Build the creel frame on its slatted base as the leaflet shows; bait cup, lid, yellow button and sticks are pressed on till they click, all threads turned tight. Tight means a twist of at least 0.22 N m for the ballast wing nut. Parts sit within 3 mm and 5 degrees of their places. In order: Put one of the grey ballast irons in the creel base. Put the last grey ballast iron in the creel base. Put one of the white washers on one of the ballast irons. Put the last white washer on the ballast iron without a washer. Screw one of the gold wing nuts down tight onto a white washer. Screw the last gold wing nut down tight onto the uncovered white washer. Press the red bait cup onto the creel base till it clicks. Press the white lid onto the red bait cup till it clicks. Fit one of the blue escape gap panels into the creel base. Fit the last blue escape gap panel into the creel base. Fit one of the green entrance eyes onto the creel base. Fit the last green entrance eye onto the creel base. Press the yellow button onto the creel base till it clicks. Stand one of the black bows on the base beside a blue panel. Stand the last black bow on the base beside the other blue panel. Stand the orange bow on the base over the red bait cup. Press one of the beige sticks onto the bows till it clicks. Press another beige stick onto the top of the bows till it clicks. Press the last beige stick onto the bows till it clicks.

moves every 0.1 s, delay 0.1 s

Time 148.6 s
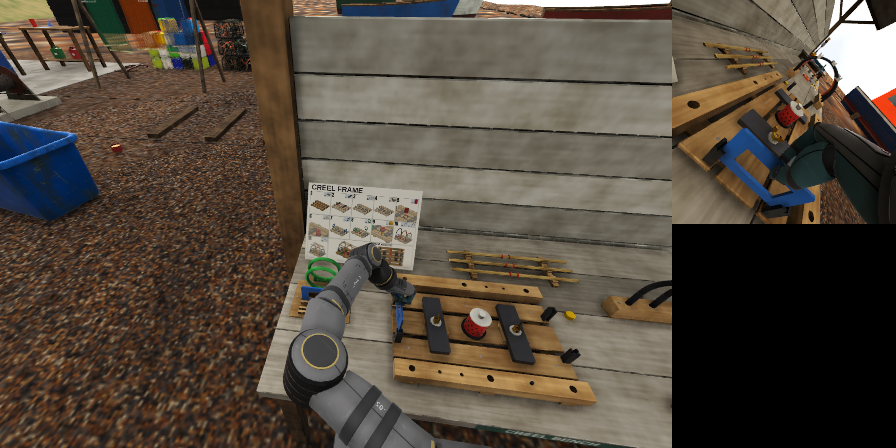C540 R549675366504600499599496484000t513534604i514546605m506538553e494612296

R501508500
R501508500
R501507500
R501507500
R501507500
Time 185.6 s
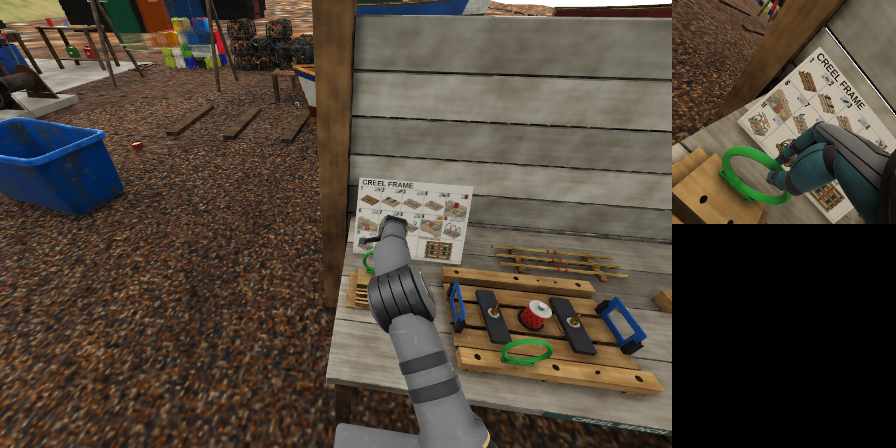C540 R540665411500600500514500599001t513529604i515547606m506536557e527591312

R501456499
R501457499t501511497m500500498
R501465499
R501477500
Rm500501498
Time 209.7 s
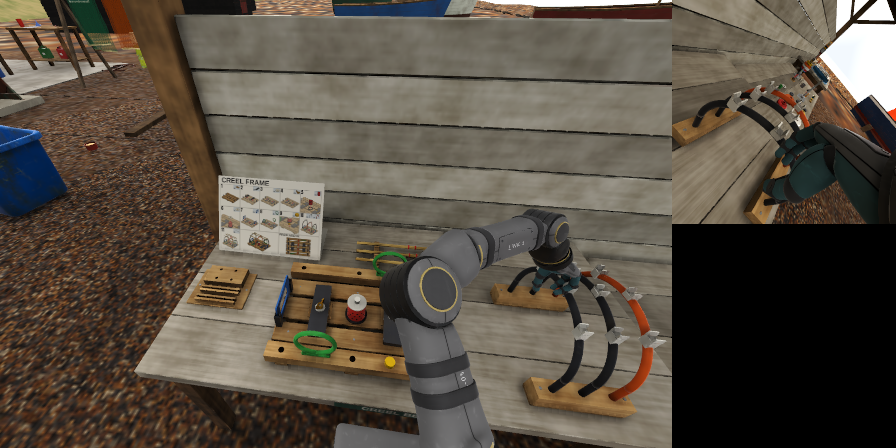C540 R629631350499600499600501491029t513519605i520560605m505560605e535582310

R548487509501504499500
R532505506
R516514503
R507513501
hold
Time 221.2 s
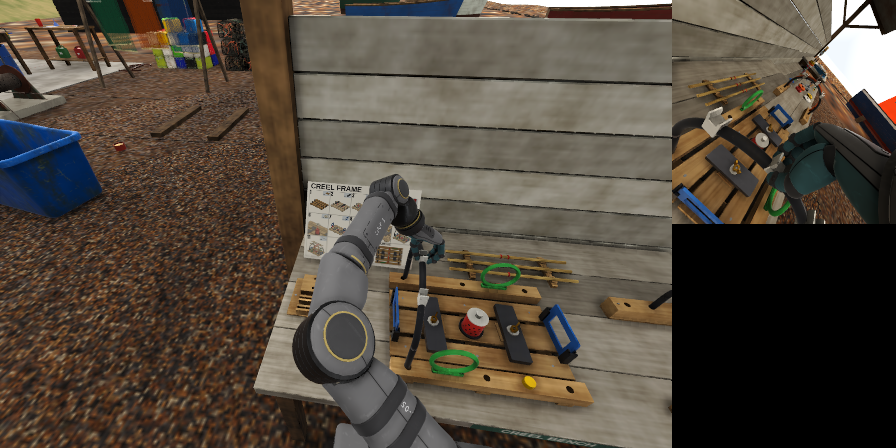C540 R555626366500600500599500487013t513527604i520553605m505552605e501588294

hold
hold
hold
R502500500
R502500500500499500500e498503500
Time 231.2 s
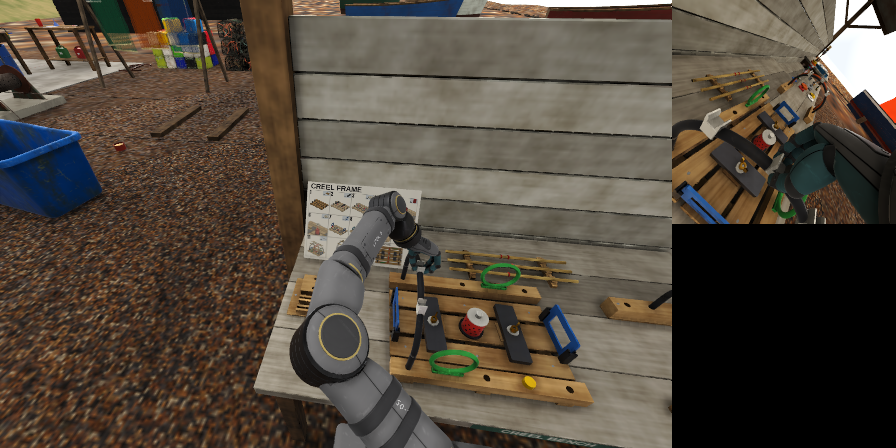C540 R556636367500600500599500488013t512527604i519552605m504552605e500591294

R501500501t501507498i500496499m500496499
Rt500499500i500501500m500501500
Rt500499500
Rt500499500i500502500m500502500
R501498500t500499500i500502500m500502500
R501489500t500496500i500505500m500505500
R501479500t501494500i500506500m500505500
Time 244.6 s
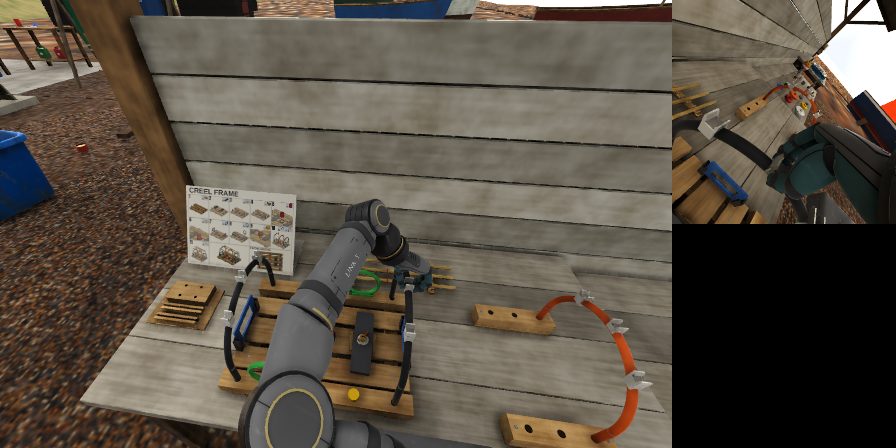C540 R543626345500600500599500487013t513526604i520551605m506551605e489589273

hold
hold
R502500500
hold
R503501501500501500500
hold
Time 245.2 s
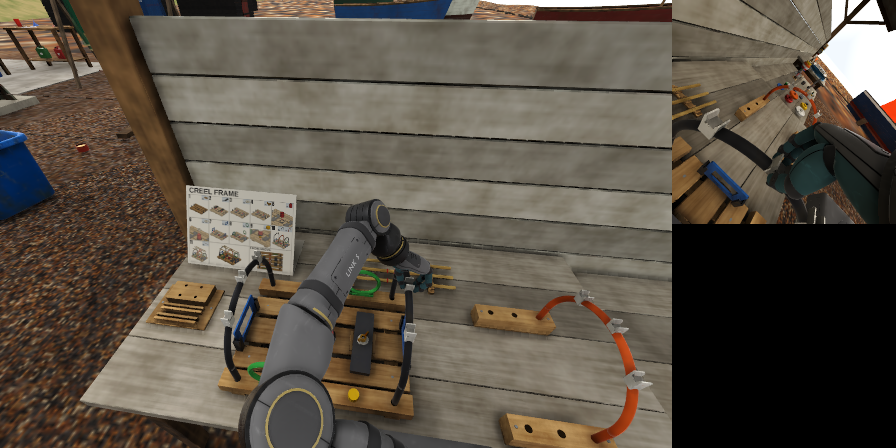C540 R543627345500600500599500487013t513526604i520551605m506551605e489589273

R502501501
R502502501e498504502
R502504500
R502506500
R502507500
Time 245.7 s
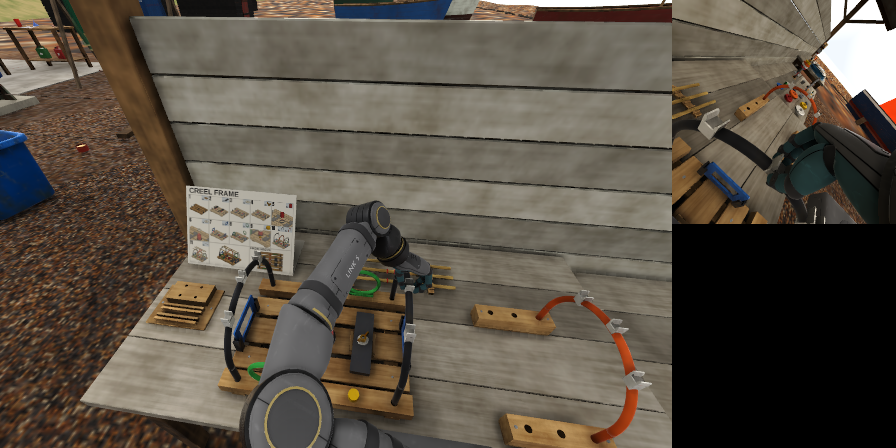C540 R543628345500600500599500486013t513526604i520551605m506551605e488590274

R501508500
R501508500
R501508500
R501507500
R501507500
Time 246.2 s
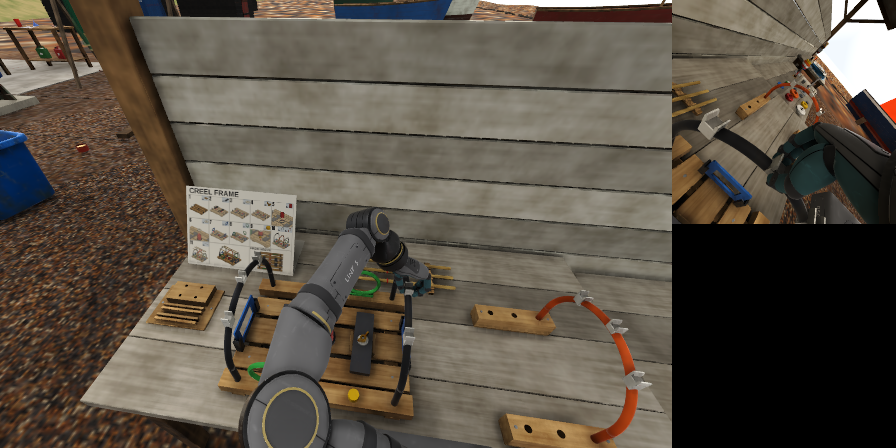C540 R543632345500600500599500486013t513526604i520551605m506551605e488592274

R501507500
R501507501
R501507501
R501507501
R502508500
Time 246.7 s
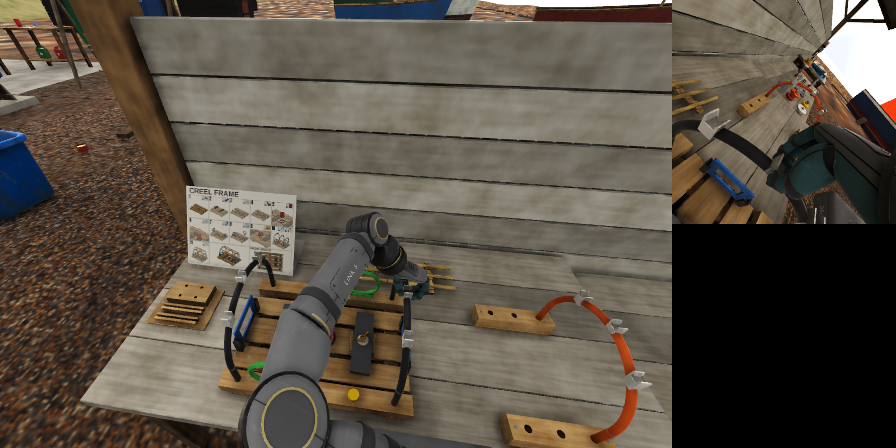C540 R543635345500600500599500486013t513526604i520551605m506551605e488593274

R502508500
R502508500
R501507500
R501505500
R501503500
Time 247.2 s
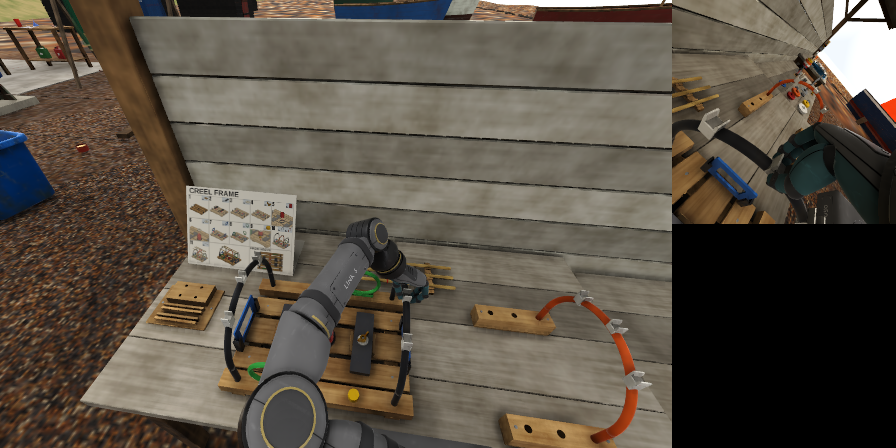C540 R543637345500600500599500486013t512526604i520551605m506551605e487593274

R501499500
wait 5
R501500501t502513496i500494498m499493497
Rt500502500i500499500m500499500
Rt500499500i500501500m500501500
Rt500499500i499502500m500502500
Rt500499500i500502500m500502500
R501498500t500501500i500499500m500499500
R501486500t500496500i500504500m500504500
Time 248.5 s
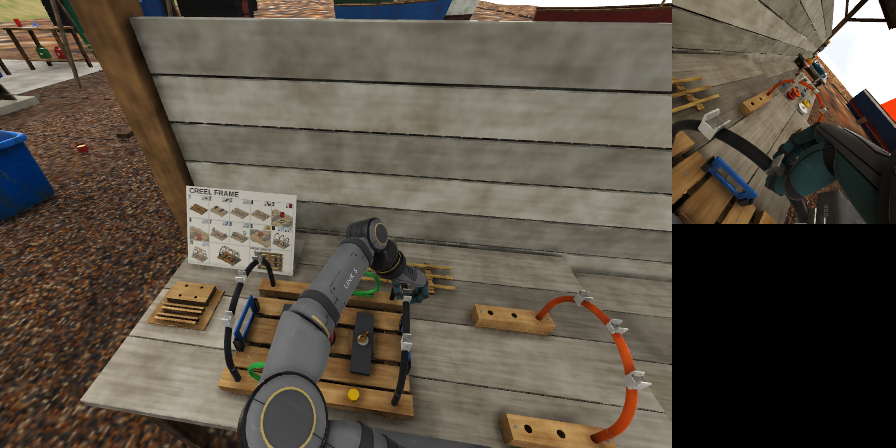C540 R543637345500600500599500486018t512524605i520554605m505554606e487593274

R504474500t500494500i500506500m500506500
R519469497
R537472494t500497500i500504500m500504500
R556481491
R569489489
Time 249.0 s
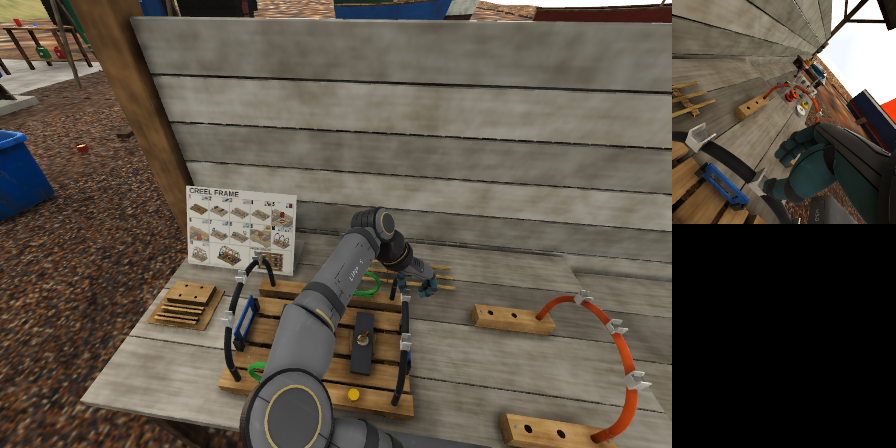C540 R549629345500600500599500486029t512518605i520559605m505560606e490588275

R576494488
R579496487
R579497486e527483528
R579497486e531483529
R579497486e536483530
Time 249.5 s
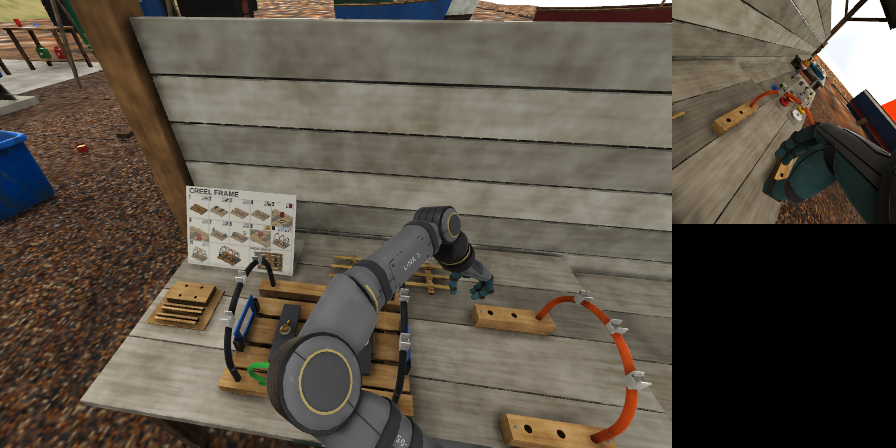C540 R578626340500600500599500486029t512518605i520560605m505560606e499581285

R580497487e541482530
R580497487e546482529
R580497487e551483527
R580497487e555485525
R580497487e559488522
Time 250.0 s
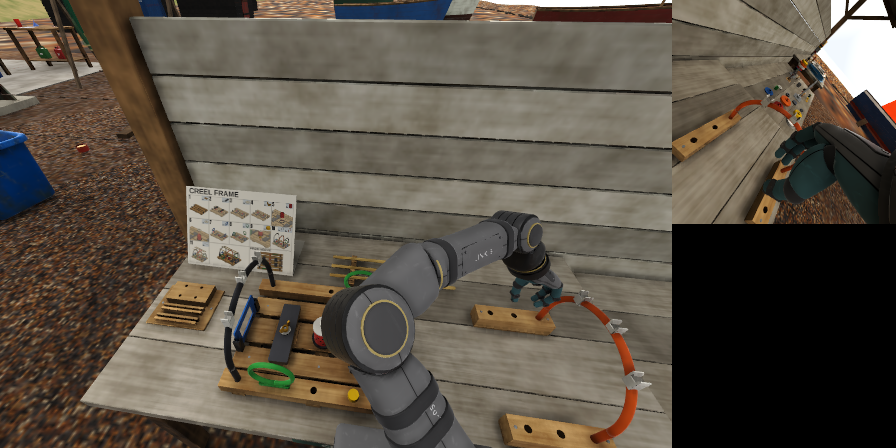C540 R608625335499600500599500486029t512518605i520560605m505560606e517574296

R580497487e562492520
R580497487e564496517
R579498487e566500515
R575501488e564504512
R559512491e551508510
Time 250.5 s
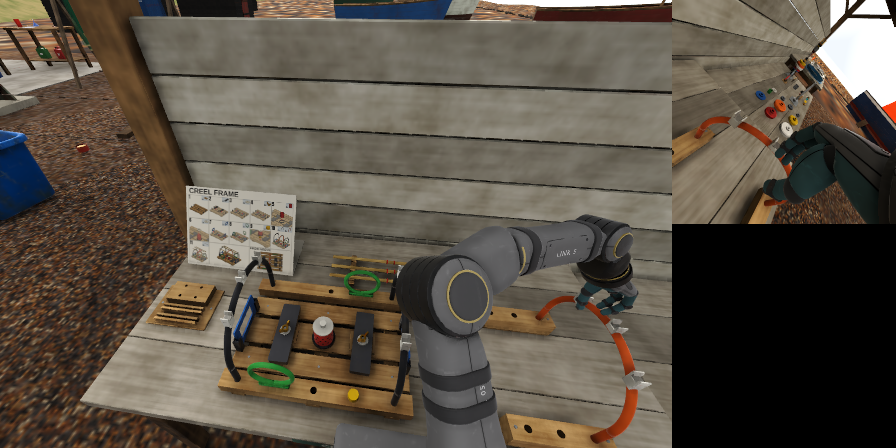C540 R639624329500600499599500486029t512518605i520560605m505560606e542572303

R540523494e535510508
R520523497e518509506
R508517499
hold
R501504501
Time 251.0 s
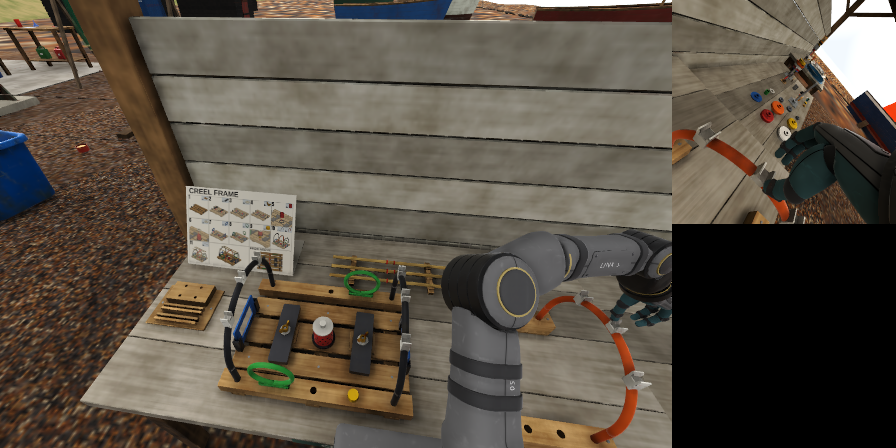C540 R651631327500600500599500486029t512518605i520560605m505560606e551575305

hold
hold
hold
hold
hold
hold
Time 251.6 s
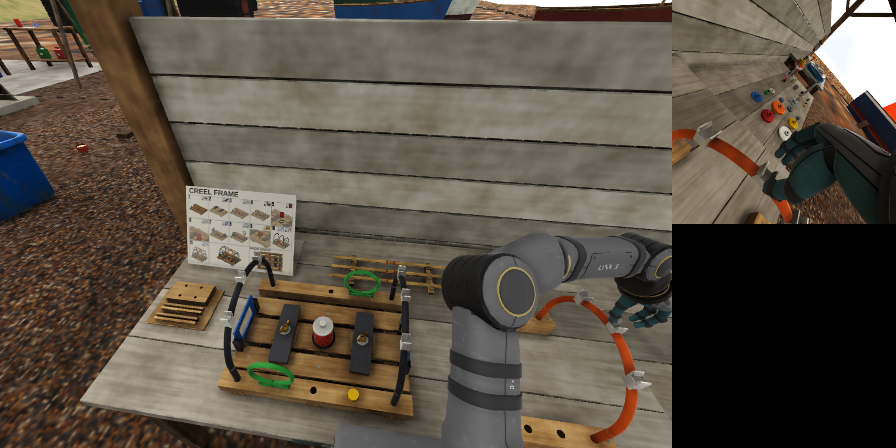C540 R652631327500600500599500486029t512518605i520560605m505560606e551575305

R499500500
hold
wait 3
R500507500
R499514500
R499521499
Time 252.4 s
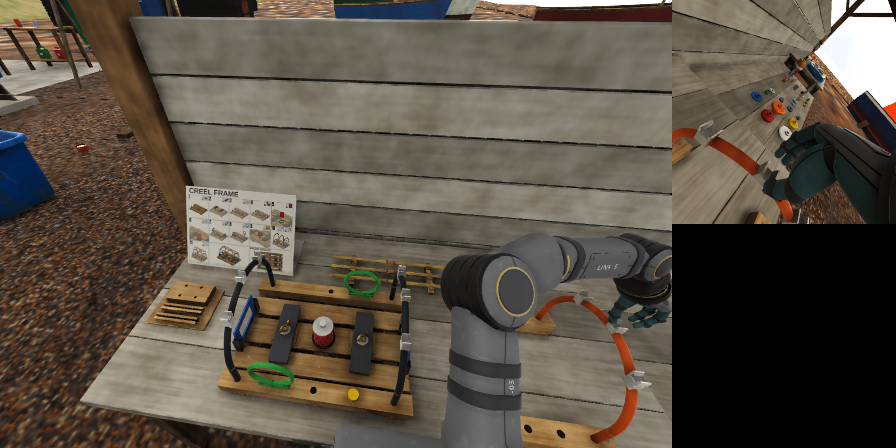C540 R651633327500600500599500486029t512518605i520560605m505560606e550576306

R500521500t501504500i500497500m500497500
R500517500500499501500t501507500i500495500m500494500
R500510500i500495500
Rt500505500i500495500m500494500
Rt500504500i500495500m500494500
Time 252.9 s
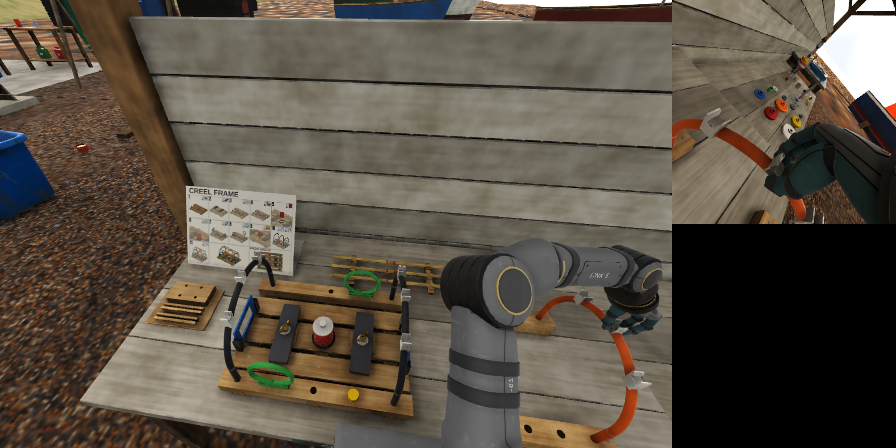C540 R651639327499600500599501487018t513525605i520555605m505554606e551577307

Rt500504500i500495500m500494500
Rt500500499i500494500m500500499
Rt500509497i500496498m500496497
Rt501519494i499493497m499492496
Rt502526490i498491496m499489495
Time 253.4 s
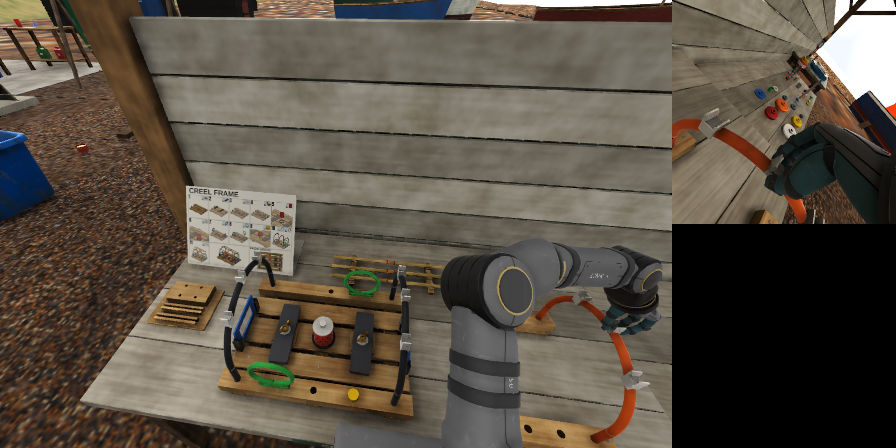C540 R651639327499600500599501487014t513525604i520551605m506551605e551577306

hold
Rt503523491i498489496
hold
R500495500
R501487500
R501478500
R501472500
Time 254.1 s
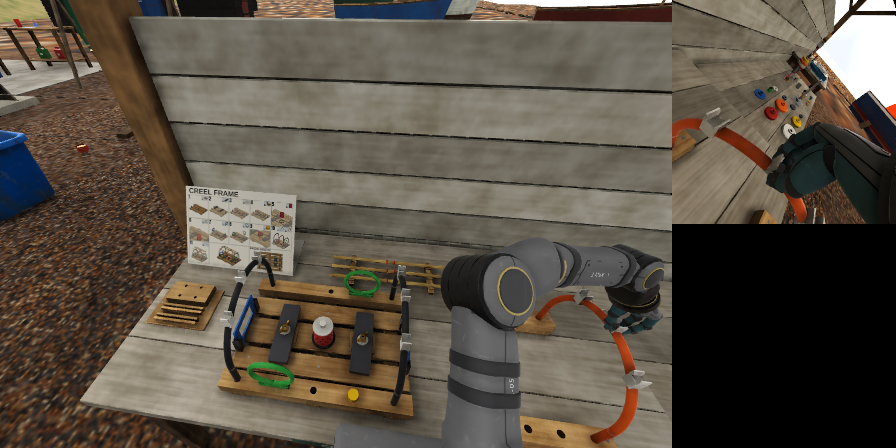C540 R651636327499600500599501487013t513527604i520552605m505552605e551576306

R500470500
R500469500
R500468500
R500466500
R500471500
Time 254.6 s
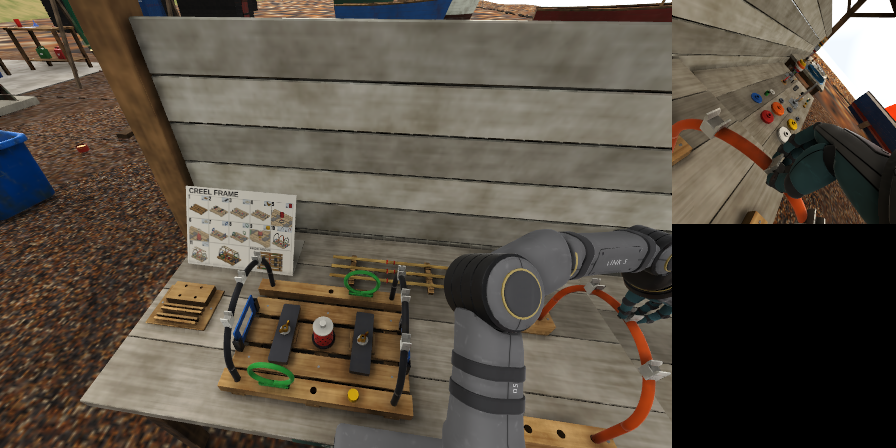C540 R651624327499600500599501487013t513527604i520552605m505552605e551573303

R500481500
hold
hold
hold
hold
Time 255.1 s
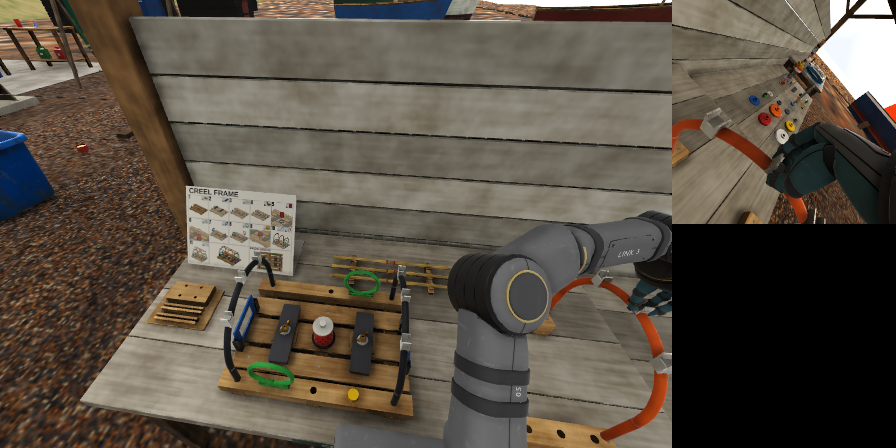C540 R651620327499600500599501487013t513527604i520552605m505552605e551572302

B500503500
B500511500
B500523500
B499535500
B499546500
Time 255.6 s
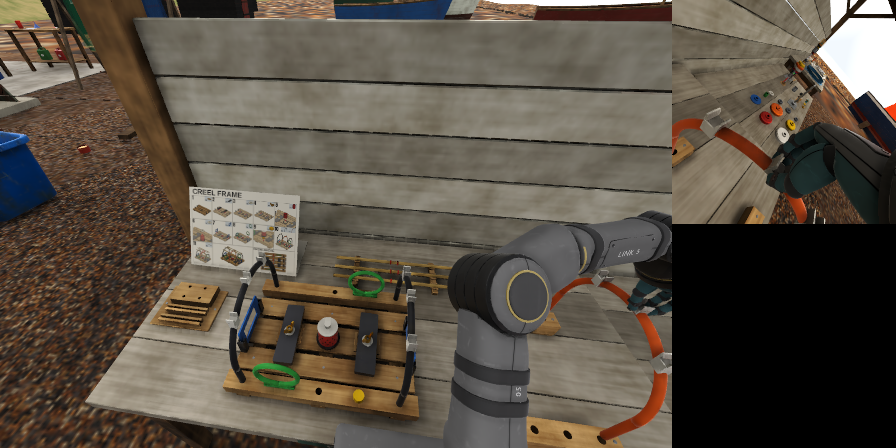C540 R651620327499600500599501487013t513527604i520552605m505552605e550572302

B499556499
B499564499
B499569499
B499571500
B499571500
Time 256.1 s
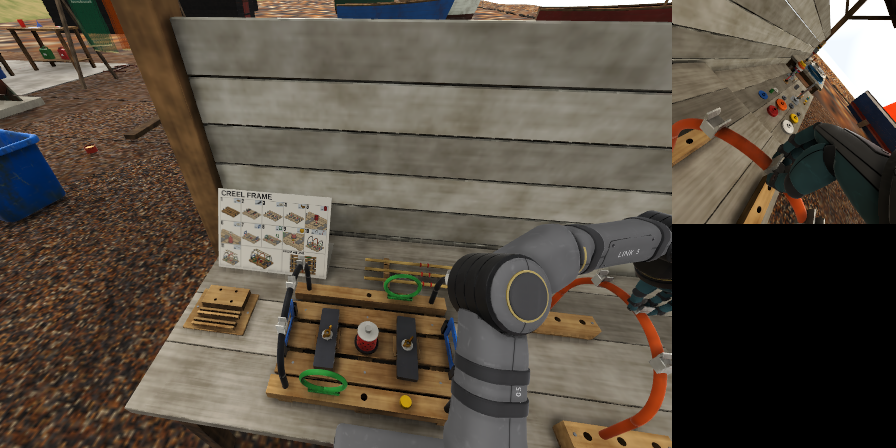C540 R651620327499600500599501487013t513527604i520552605m505552605e551572302

B499570500
B499566499
B499559499
B499550500
B500540500
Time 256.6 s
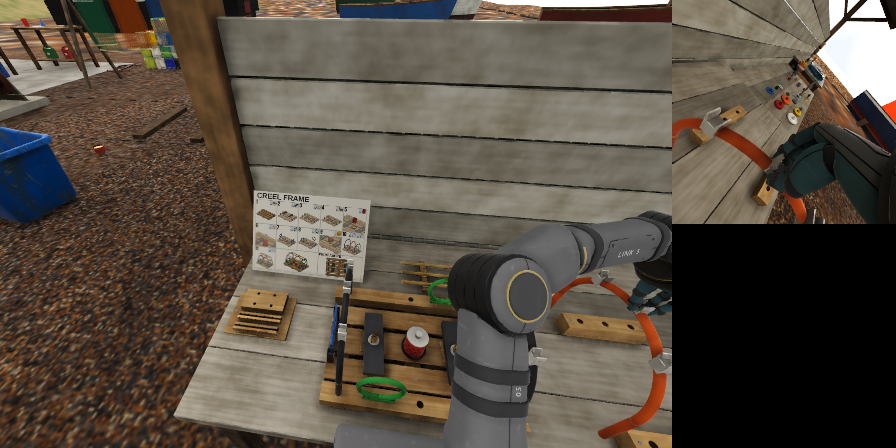C540 R651619327499600500599501487013t513527604i520552605m505552605e552572302

B500529500
B500516500
hold
hold
hold
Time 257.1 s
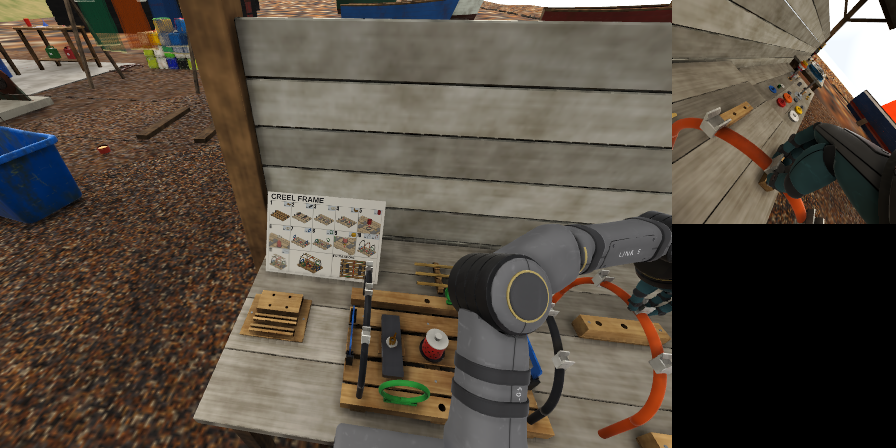C540 R651620327499600500599501487013t513527604i520552605m505552605e551572302

hold
hold
hold
hold
R500484500
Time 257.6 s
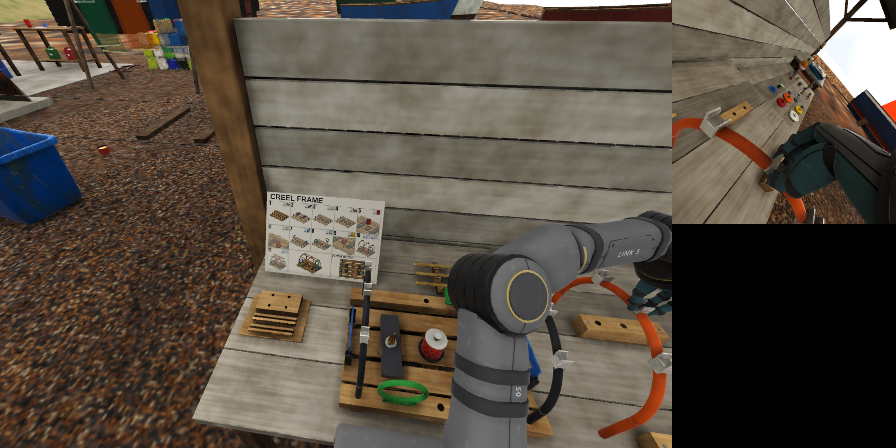C540 R651620327499600500599501487013t513527604i520552605m505552605e551572302

R500467500
R500447500
R500435500m500490496
R498428500
R492426501
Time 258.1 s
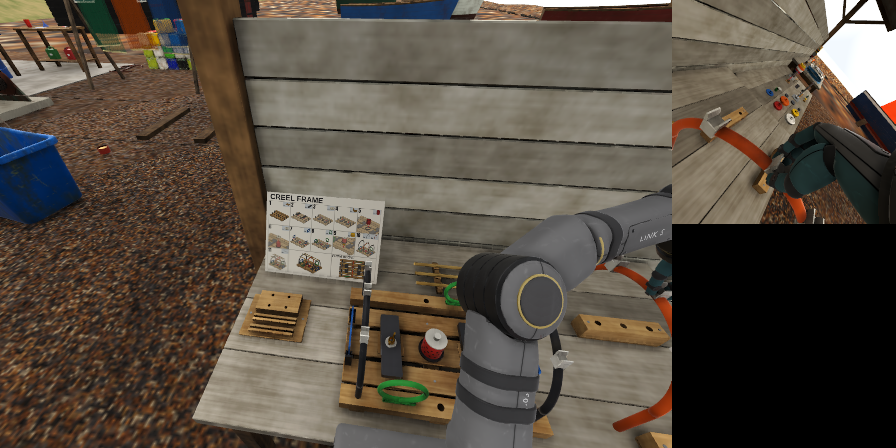C540 R651602327499600500599501487013t513527604i520552605m506552605e553569299

R478432503
R463443507
R447463510e467489492
R436483512e451490492
R430500513e440493490
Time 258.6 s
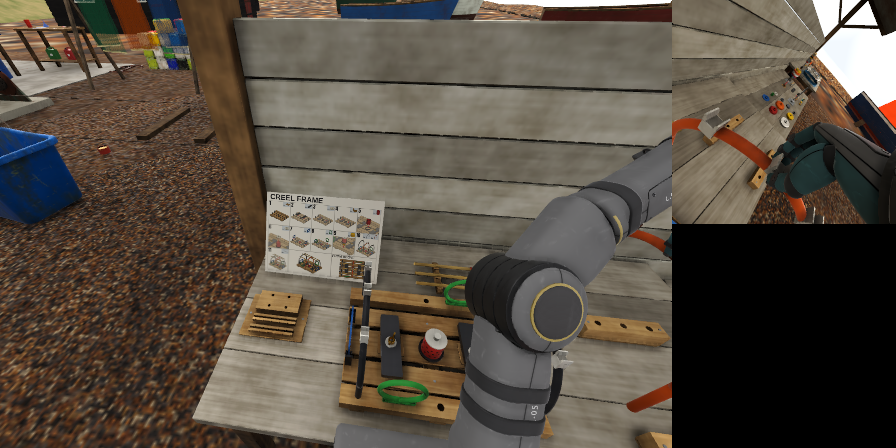C540 R637581330500600500599500487013t513527604i520552605m506552605e548565295

R427511514e437497487
R427517514e439502486
R428519514e441507486
R428520514
R428519513500500500500
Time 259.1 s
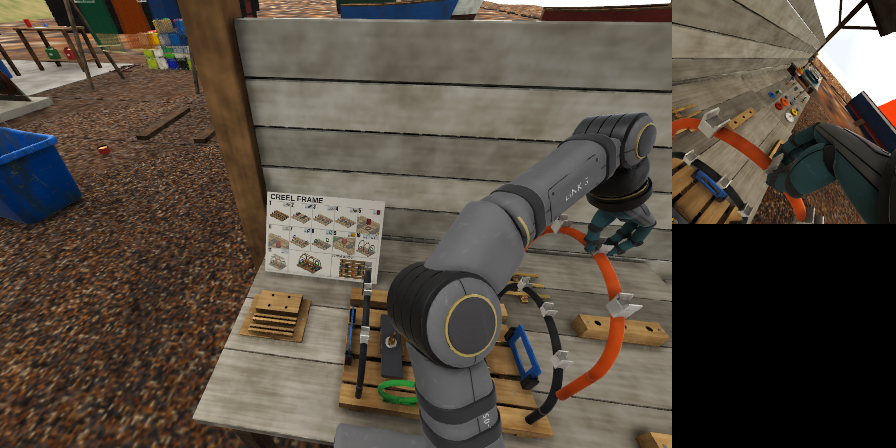C540 R609587335500600500599500487013t513527604i520552605m506552605e525565290

R428519513
R428520513
R430525513
R435531513
R445542510
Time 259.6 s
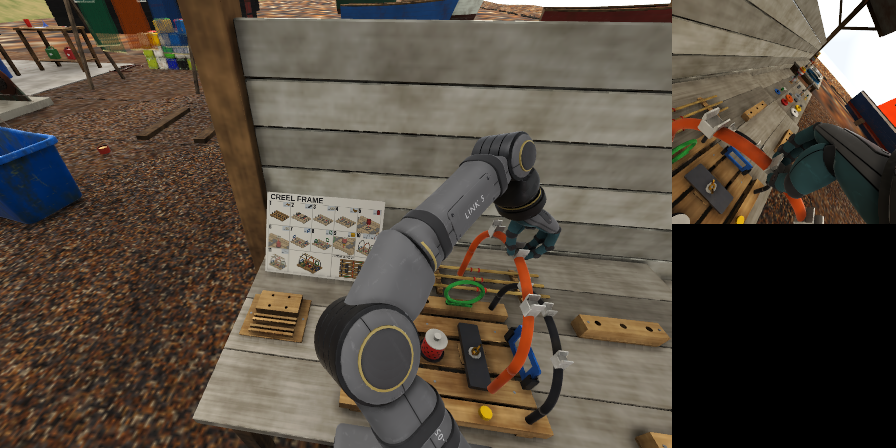C540 R581596340500600500599500487013t513527604i520552605m506552605e507573284

R457552508
R474559505
R487560503
R496550501
R500538500
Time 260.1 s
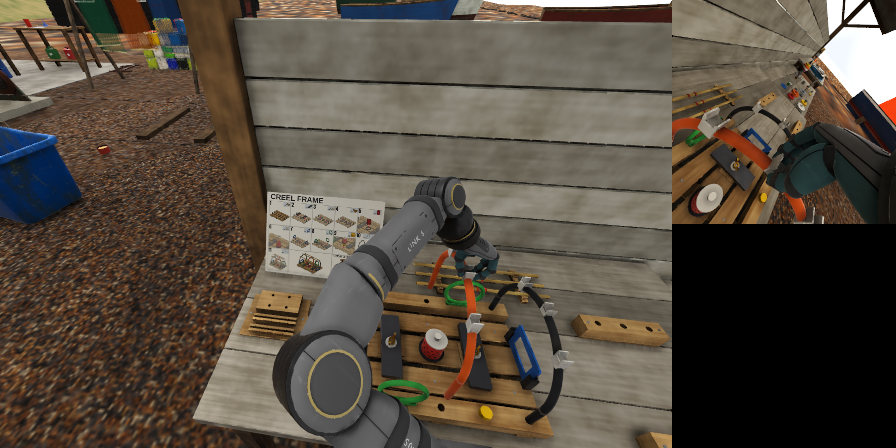C540 R570617343500600500599500487013t513527604i520552605m506552605e497580281

R501525500
R502516500
R501512500
R501509500
R501507500
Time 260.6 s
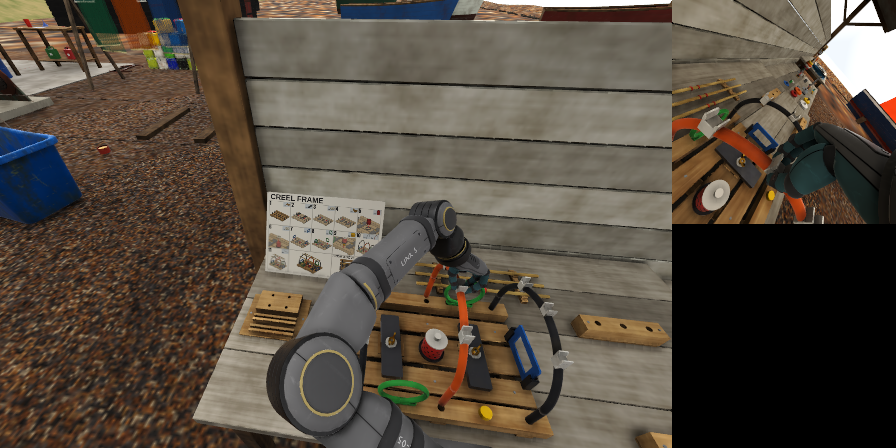C540 R570625343500600500599500487013t513527604i520552605m506552605e496582281

R501505500
hold
R501502500
hold
hold
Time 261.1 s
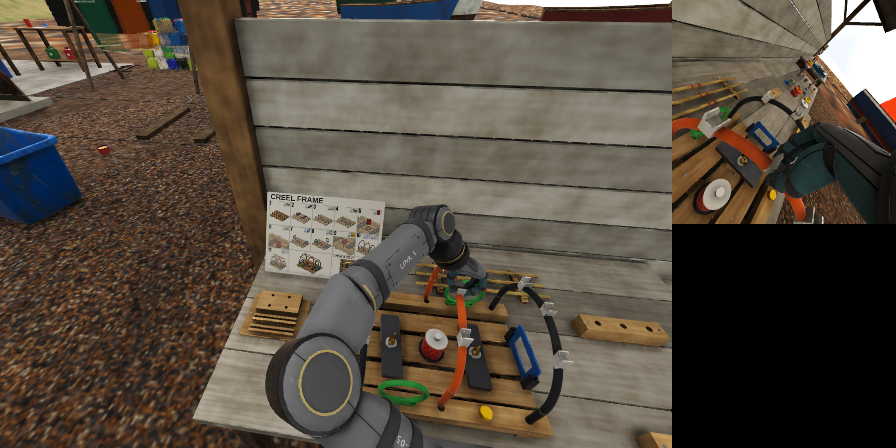C540 R570627343500600500599500487013t513527604i520552605m506552605e496583281

hold
hold
hold
hold
R502499500
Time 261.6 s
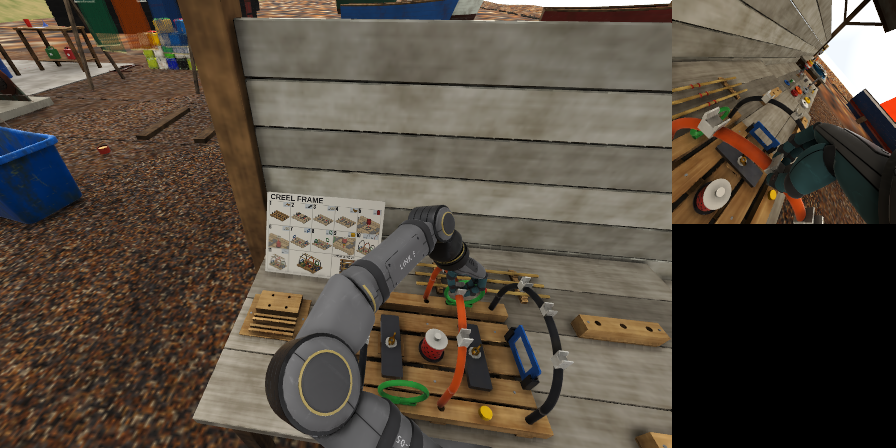C540 R570627343500600500599500487013t513527604i520552605m506552605e496583281

hold
hold
R502500500
R502500499
R503501498
R503501497
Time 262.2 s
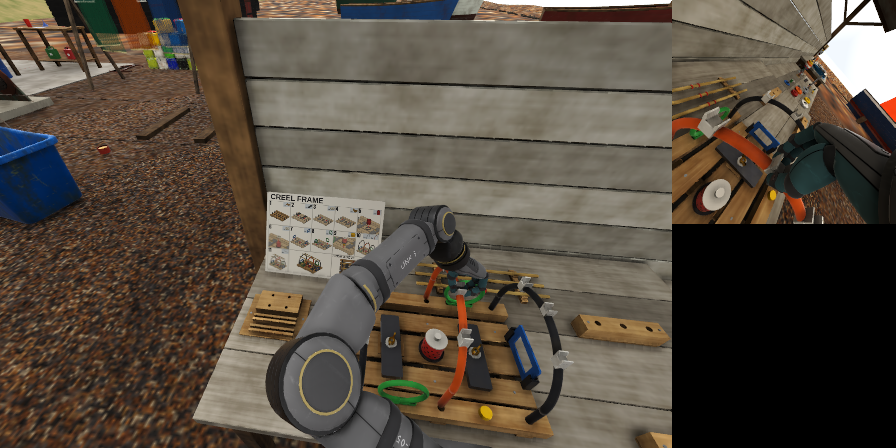C540 R570627342500600500599500487013t513527604i520552605m506552605e496583281

R503501497
R503501497
R502502497
R502504498t504522491i498488495
R501506499
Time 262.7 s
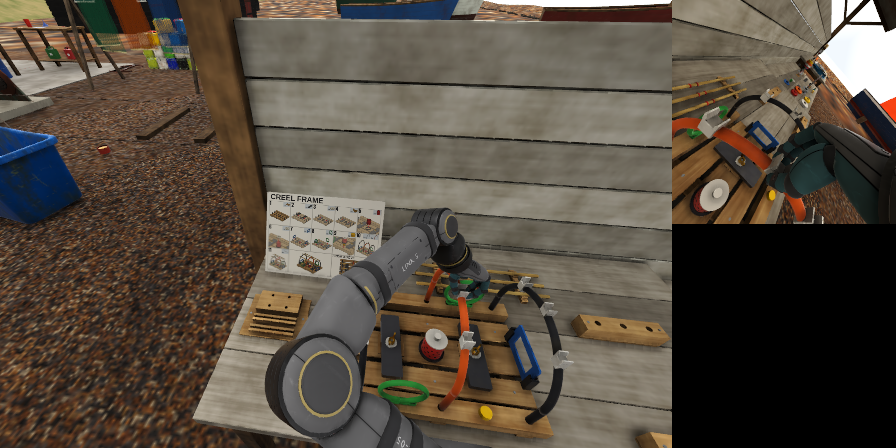C540 R571628341500600500599500487013t513527604i520552605m506552605e496583280

R501507500
R501507500500501500500
R501507500
R501508500
R501499501500500500500
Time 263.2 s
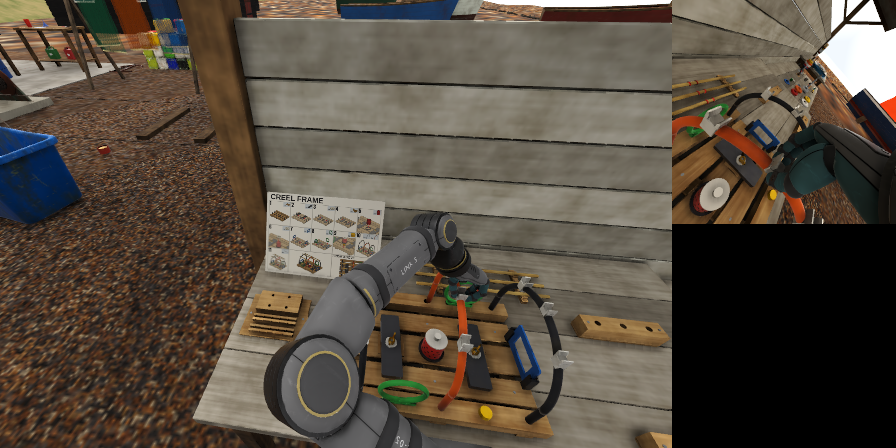C540 R571630341500600500599500487013t514527604i520552605m506552605e495583281

hold
hold
hold
hold
hold
R501498501
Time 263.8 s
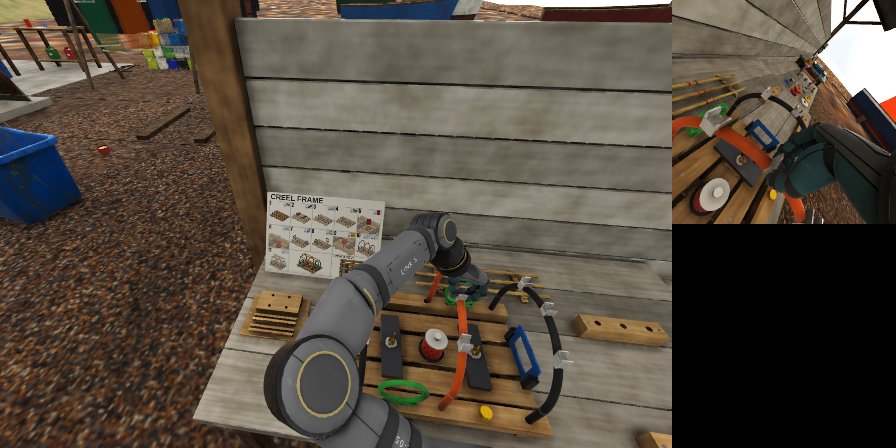C540 R571629341500600500599500487013t514527604i520552605m506552605e495583281

R501497501
R501495501
R501495500
R501494500
R501495500
R501495500
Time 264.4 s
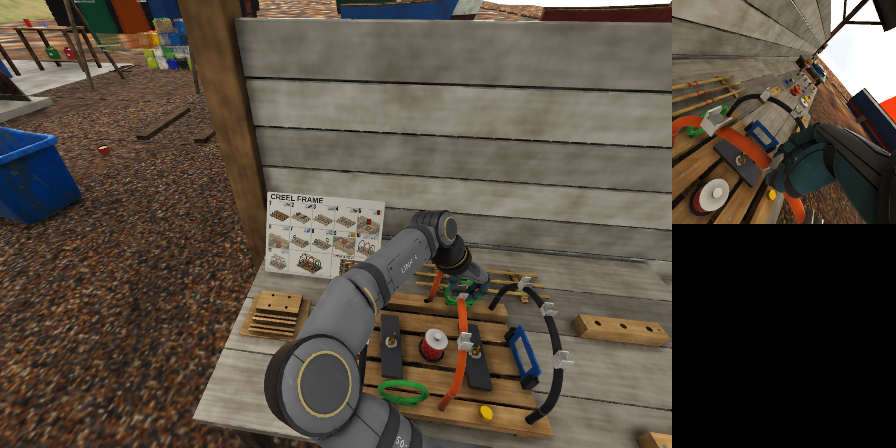C540 R571628341500600500599500487013t514526604i520552605m506551605e496583280

R501495500
R501495500
R501495500
hold
R501497500
